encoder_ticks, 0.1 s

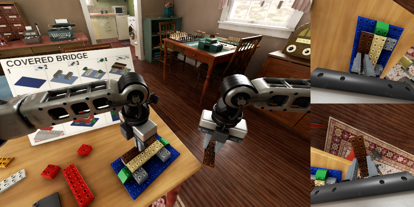R joints 91 75 -96 135 -94 86 -81, 306 -266 42, 0 1 -100, -64 -77 0, 25. L joints 82 8 -85 98 -97 95 26, 369 -44 48, 0 0 -100, -89 -45 0, 9. Torso joints 300. Base. Camera 123 -24 406, 76 -22 -62, -28 -96 0
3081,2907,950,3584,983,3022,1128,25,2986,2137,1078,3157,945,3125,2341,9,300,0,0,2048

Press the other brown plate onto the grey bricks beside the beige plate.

3082,2898,952,3586,984,3023,1141,0,2996,2159,1087,3183,959,3134,2327,46,300,0,0,2048
